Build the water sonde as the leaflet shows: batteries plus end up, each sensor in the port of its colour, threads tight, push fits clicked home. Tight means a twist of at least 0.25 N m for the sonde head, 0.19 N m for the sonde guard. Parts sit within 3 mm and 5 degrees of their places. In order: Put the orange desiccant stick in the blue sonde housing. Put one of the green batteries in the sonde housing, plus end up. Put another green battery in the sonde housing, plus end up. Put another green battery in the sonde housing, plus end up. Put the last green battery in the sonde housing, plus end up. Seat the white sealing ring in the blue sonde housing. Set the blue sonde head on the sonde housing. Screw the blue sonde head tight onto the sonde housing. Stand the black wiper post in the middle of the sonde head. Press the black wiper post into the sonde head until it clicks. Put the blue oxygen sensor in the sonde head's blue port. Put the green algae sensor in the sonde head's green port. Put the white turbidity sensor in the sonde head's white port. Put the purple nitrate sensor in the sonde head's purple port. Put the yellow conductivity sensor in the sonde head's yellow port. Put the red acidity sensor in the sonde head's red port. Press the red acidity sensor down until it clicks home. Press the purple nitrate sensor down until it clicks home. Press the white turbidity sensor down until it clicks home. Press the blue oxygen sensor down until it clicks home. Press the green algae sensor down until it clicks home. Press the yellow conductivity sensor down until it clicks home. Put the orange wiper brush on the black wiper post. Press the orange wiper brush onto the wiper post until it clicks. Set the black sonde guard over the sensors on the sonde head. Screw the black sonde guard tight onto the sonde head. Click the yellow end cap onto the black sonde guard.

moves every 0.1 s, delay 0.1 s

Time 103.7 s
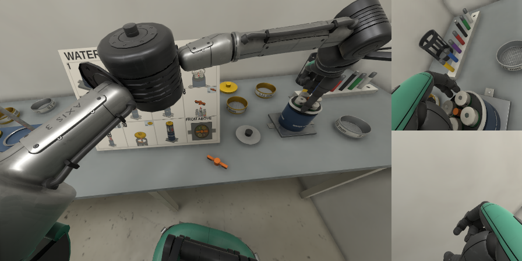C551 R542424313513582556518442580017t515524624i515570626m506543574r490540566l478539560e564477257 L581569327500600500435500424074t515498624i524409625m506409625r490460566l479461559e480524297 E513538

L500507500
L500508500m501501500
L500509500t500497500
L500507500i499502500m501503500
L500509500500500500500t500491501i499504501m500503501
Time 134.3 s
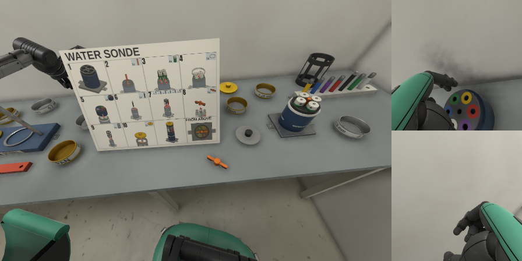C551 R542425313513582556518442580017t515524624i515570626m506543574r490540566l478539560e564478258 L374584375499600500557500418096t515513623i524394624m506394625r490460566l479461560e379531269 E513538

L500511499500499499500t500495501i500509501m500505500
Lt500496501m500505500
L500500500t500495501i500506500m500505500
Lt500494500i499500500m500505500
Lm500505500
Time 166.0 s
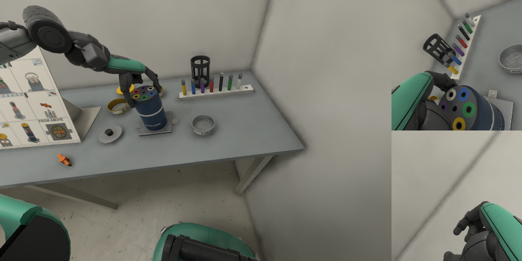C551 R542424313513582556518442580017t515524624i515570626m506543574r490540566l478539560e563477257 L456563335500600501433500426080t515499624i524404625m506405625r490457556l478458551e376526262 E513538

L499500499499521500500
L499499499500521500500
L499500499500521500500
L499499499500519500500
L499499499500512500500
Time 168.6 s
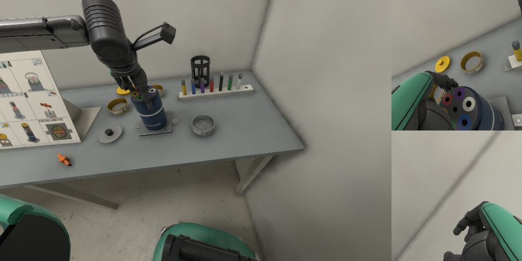C551 R542424313513582556518442580017t515524624i515570626m506543574r490540566l478539560e563477257 L456563335500600501549501413093t515506624i524400626m506397625r490460565l478461560e390510278 E513538

L499500500t500497500i500503500m500505500
Lt500497500i500498500m500505500
Lt499502500m500505500
Lm500505500
L500500500500501500500t500496500i500502500m500501500
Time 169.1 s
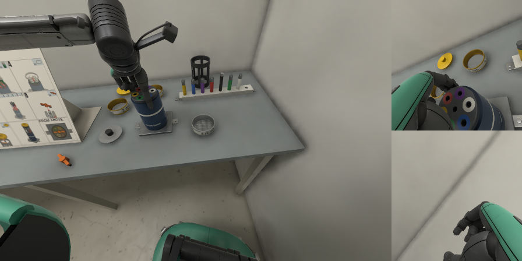C551 R542424313513582556518442580017t515524624i515570626m506543574r490540566l478539560e564477257 L456563335500600500551500414086t515503625i524401626m506404625r490460566l478461560e391509279 E513538

Lt500488501i499506501m500504500r500500498l500500498
Lt500481501i499509501m500508500r500500497l501500497
Lt500480501i499508501m500510500r500500497
L500499500i499509501m500511500r500500497l501499497
L500499500500501500500r500500497
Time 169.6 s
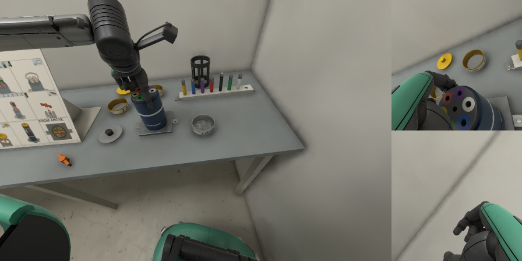C551 R542424313513582556518442580017t515524624i515570626m506543574r490540566l478539560e564477257 L457563335500600500551500414081t515501625i524404626m506405625r490460563l479461557e390509279 E513538

L500499500500508500500t500481500r500500497l500500498
L500499500500516500500i500508501r500500497l500500498
L500499499500520500500
L500499499500521500500r500499497l500499498
L500499500500521499500e486511484
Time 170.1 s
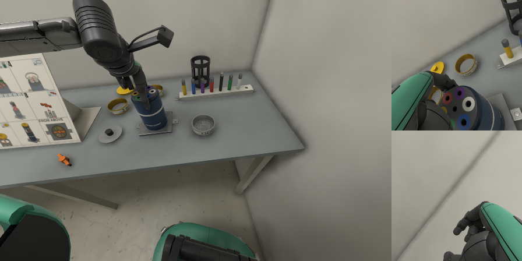C551 R542424313513582556518442580017t515524624i515570626m506543574r490540566l478539560e564477257 L457563335499600500528500404081t515500624i524404626m505405625r490460558l479460553e386514275 E513538

L500499500500521499500
L500499500500520499500r499499499l500499498
L500500500500520500500
L500499499500521500500
L500499499500521500500r500498499
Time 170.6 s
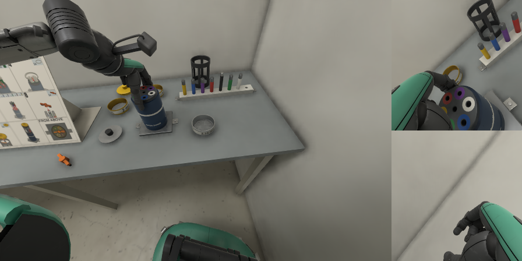C551 R542424313513582556518442580017t515524624i515570626m506543574r490540566l478539560e564477257 L457563335499600500495500400081t515500624i524404626m505405625r490458556l478458551e381518269 E513538

L500500500500521500500
L500500499500520500500
L500499499499520499500
L500499499499521500500
L500499499500521500500
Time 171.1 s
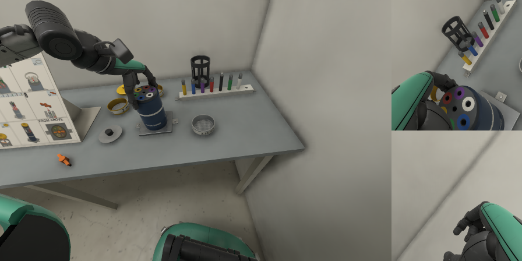C551 R542424313513582556518442580017t515524624i515570626m506543574r490540566l478539560e564477257 L456563335500600500460500408081t515500624i524404626m505405626r490457556l478458551e377524264 E513538

L501500499500521500500
L500500499499521500500
L500499499499521500500
L500499499500520500500
L501499499500520500500
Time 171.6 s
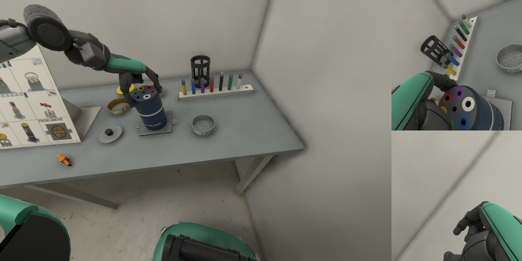C551 R542424313513582556518442580017t515524624i515570626m506543574r490540566l478539560e564477257 L456563335500600500430500429081t514500624i524404626m505405626r490457556l478458551e376525262 E513538

L501499499500521500500e503495504
L501499499499521500500
L500499498499521500500t503482501i499509501
L500499498500520500500
L500499498500513500500
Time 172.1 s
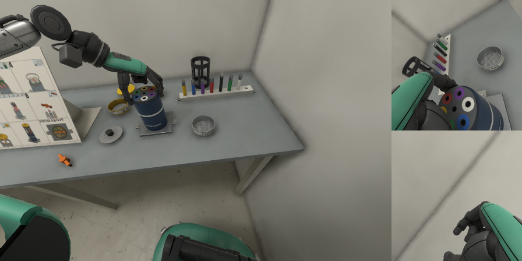C551 R542425313513582556518442580017t515524624i515570626m506543574r490540566l478539560e564477257 L456563335500600500408500461081t514500624i523404626m505405626r490457556l478458551e378524265 E513538

hold
L500499498
hold
L500499499500500500500
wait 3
L500499499500500500500
hold
hold
